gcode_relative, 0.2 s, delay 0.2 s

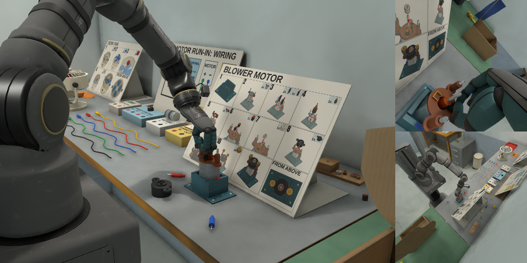R 454 126 99, 0 0 -100, -9 -100 0, 0, tips 15 34 91, 16 44 92, 5 36 63. Base. Camera -30 -522 411, 56 77 -30, 81 -59 -1

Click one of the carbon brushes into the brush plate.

G91 G1 X0.1 Y0.4 Z-2.9
M100 (middle) 0.0 0.0 -1.4
